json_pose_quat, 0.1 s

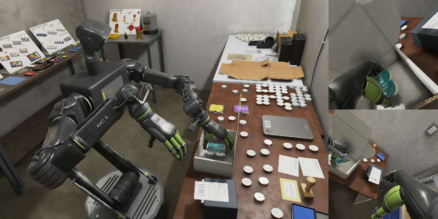R 460 -236 239, 0 0 -100, 100 1 0, 96, tips 15 -12 123, 21 106 124, 4 106 125, -13 107 122, -28 104 102. L 579 18 52, 3 1 -100, -100 -7 -3, 85, tips 15 6 124, 21 -93 125, 4 -95 126, -13 -91 121, -27 -92 108. Base. Camera 724 -755 761, -38 76 -54, 91 40 -8
{"right": {"position": [0.460, -0.236, 0.239], "rotation": [0.001, -0.703, -0.711, 0.000], "gripper": 0.096, "thumb": [0.015, -0.012, 0.123], "index": [0.021, 0.106, 0.124], "middle": [0.004, 0.106, 0.125], "ring": [-0.013, 0.107, 0.122], "little": [-0.028, 0.104, 0.102]}, "left": {"position": [0.579, 0.018, 0.052], "rotation": [0.013, -0.730, 0.683, -0.007], "gripper": 0.085, "thumb": [0.015, 0.006, 0.124], "index": [0.021, -0.093, 0.125], "middle": [0.004, -0.095, 0.126], "ring": [-0.013, -0.091, 0.121], "little": [-0.027, -0.092, 0.108]}, "base": [0.000, 0.000, 0.000]}

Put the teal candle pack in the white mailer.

{"right": {"rotation": [0.001, -0.703, -0.711, 0.001]}, "left": {"position": [0.579, 0.018, 0.029], "rotation": [0.013, -0.730, 0.683, -0.008], "gripper": 0.070, "thumb": [0.016, -0.006, 0.126], "index": [0.020, -0.083, 0.126], "ring": [-0.012, -0.091, 0.122], "little": [-0.027, -0.092, 0.109]}}
